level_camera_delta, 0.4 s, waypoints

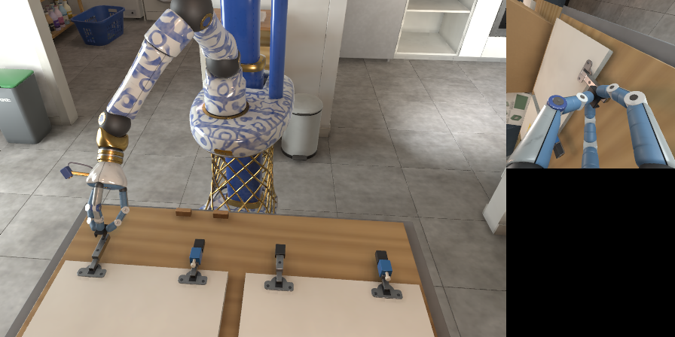R -356 665 618, -7 66 -75, 5 75 66, 11, tips 0 -4 144, 18 9 146, -16 8 146. Base. Camera 1549, 0 62 78, 100 0 0

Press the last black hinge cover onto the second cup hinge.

R500500500500500500489t500501499i486498494m514498494 B500500500
